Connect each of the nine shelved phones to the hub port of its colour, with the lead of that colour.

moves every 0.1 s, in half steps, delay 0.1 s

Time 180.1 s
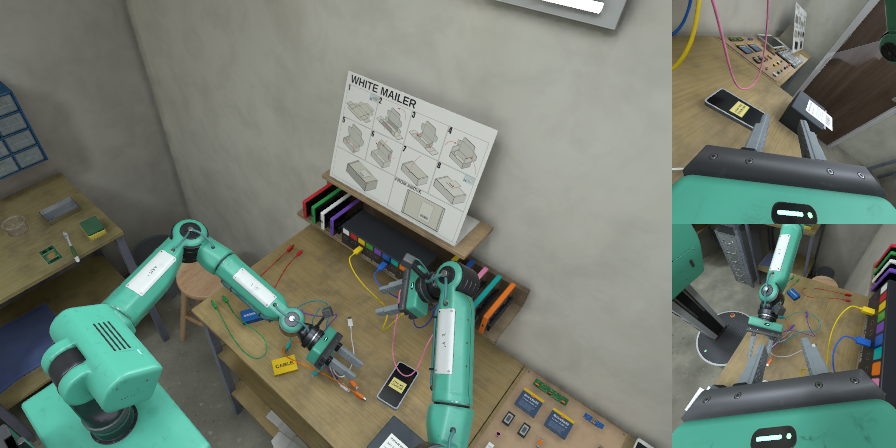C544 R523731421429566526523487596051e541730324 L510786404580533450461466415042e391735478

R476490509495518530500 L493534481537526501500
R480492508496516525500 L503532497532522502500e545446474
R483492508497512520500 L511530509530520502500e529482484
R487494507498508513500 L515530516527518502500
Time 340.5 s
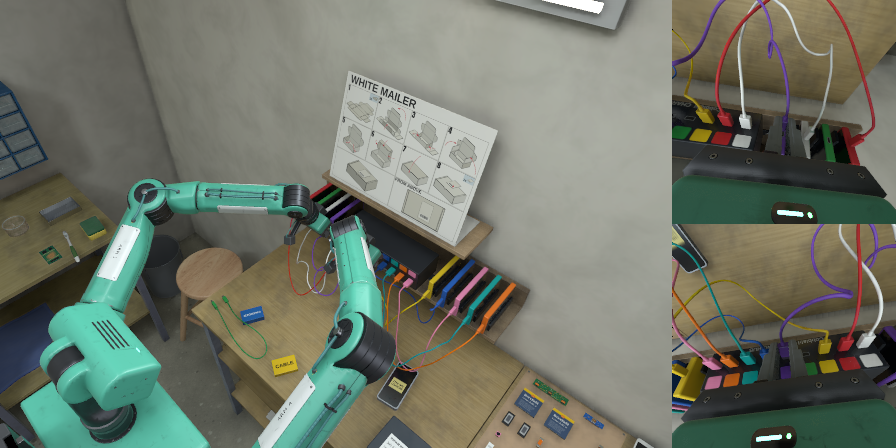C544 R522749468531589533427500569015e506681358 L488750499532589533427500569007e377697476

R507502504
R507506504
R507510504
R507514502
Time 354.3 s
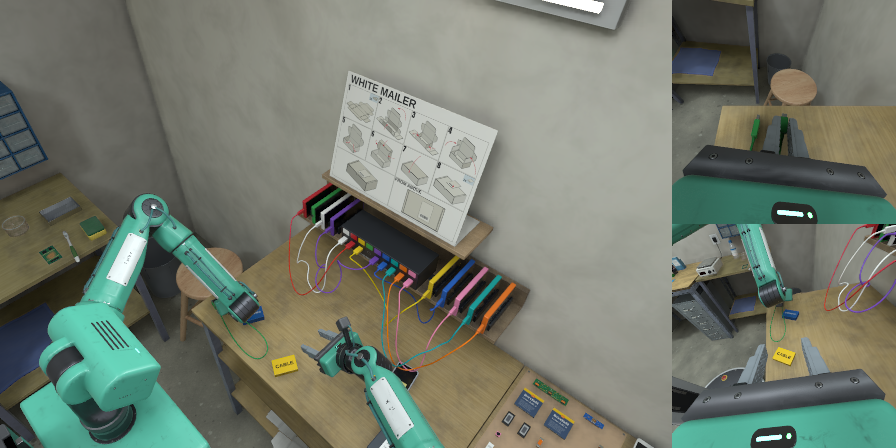C544 R481759413436547560568500573051e541708294 L403808488452557567581500558012e366715483

L506454495500504497500
L510436490502508493500
L519420485503510492500e479448490
L526408481503514489500e478442485
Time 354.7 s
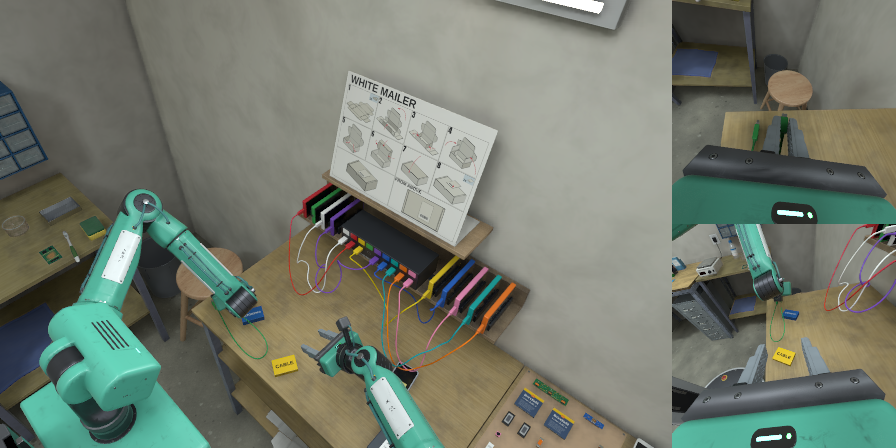C544 R481759413436547560568500573051e541708294 L404799487456558568583498555012e362709482

L532402478505518485500e475444482
L533402477506520483500e472446482
L533404477505520485500
L536402477505520485500
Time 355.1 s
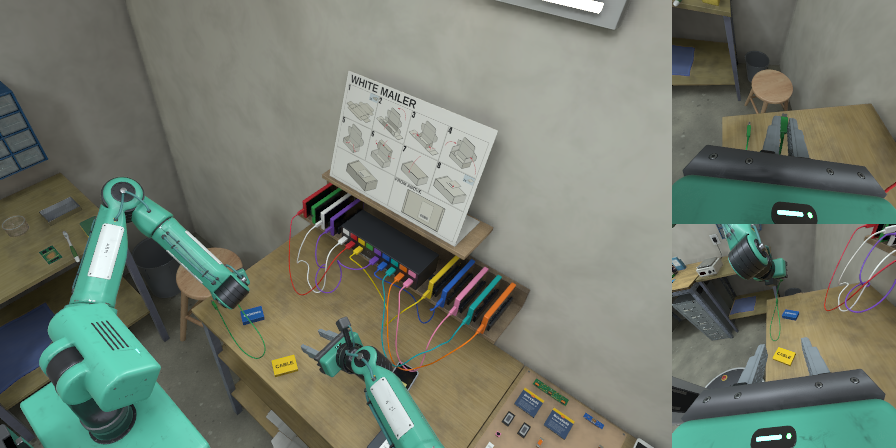C544 R481759413436547560568500573051e541708293 L411778483472560575589486544012e356696479

L536402477505520485500
L535402476505518485500e471456478
L535402476505518482500e471458475
L536402474505520482500e470464477
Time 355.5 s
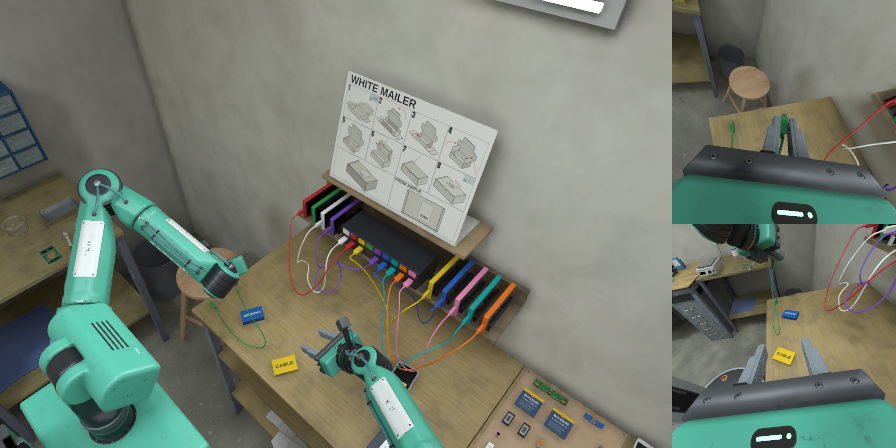C544 R481759413436547560568500573051e541708294 L420756478491560580592474530012e348686474

L536402474505520485500e472468479
L535400476505520485500e472472479
L535400476505520485500e472474479
L535402473506520483500e478478482
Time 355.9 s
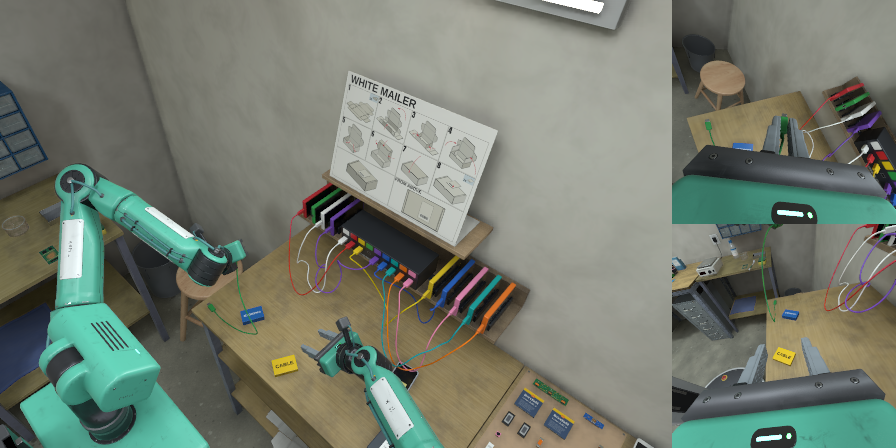C544 R481759413436547560568500573051e541708294 L428734472511557581591462514012e341679469

L535402473505520482500e479480484
L535400476503520483500e481482482
L532402475505520485500e485484484
L529408475506518486500e489486486
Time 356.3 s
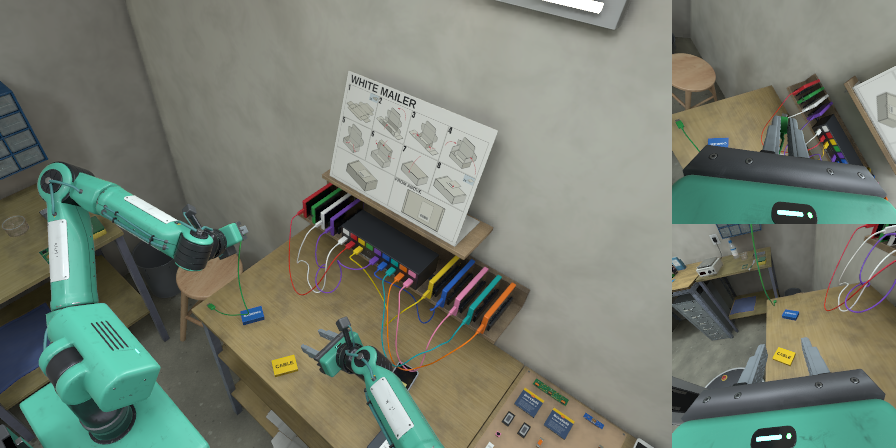C544 R481759413436547560568500573051e541708294 L436712467531552580587450499012e336674464

L522418482503512489500e493486487
L513428488502508493500e496488490
L507436493502506496500e497490491
L502444496e499488490
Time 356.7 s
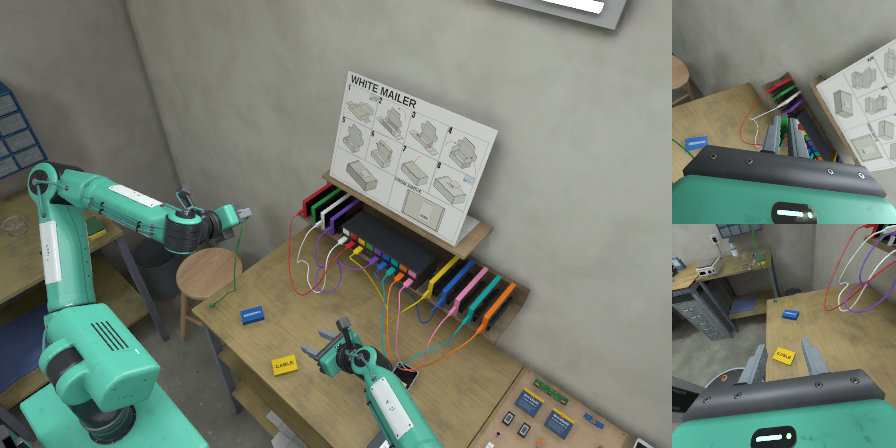C544 R481759413436547560568500573051e541708294 L442694463543547577582443489012e334670461

L499442499e500486489
R496498501 L499432499e502484484
R488502508 L497420497e505480482
R480506516 L497408497e506476480
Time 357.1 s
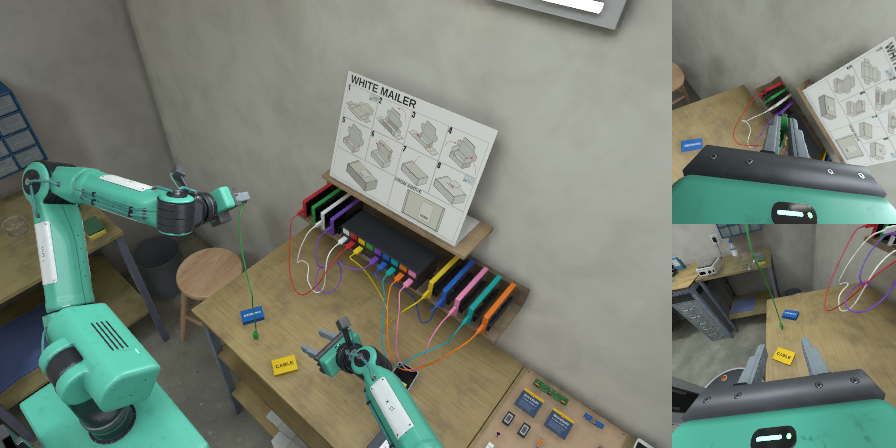C544 R480759413436547560568500573051e541708294 L442680463544547577581443488012e333667458

R464514532 L499400499e509474478
R449520545 L499398499e515472475
R445522549 L497406500e515474478
R448522547 L497418500e515478481
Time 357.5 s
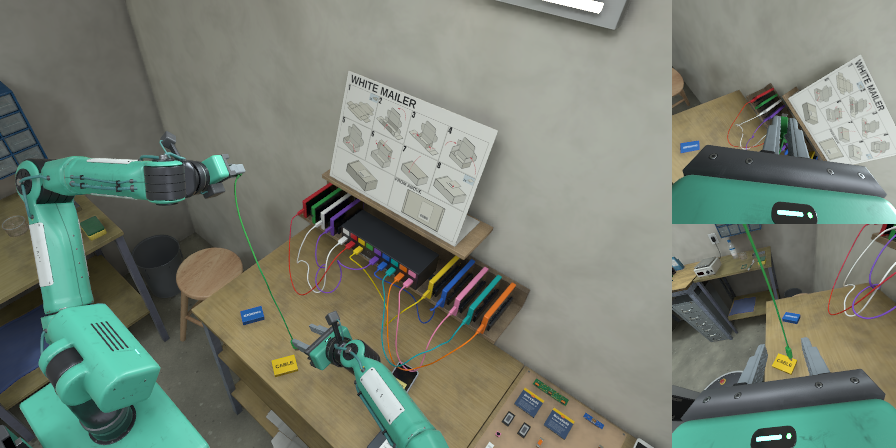C544 R473762420436547560568500573051e541708305 L442659463544547577581443489012e335661453

R459516533 L497440497e512486483
R474508519 L499464496e510492490
R488502508 L499482496501500499500
hold
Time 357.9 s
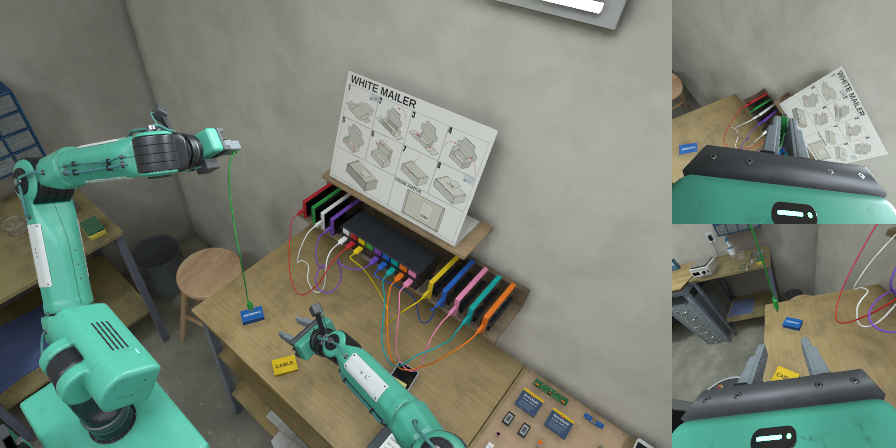C544 R464766428436547560568500573051e539708318 L442646463544547577581443488012e338657449

hold
hold
hold
hold
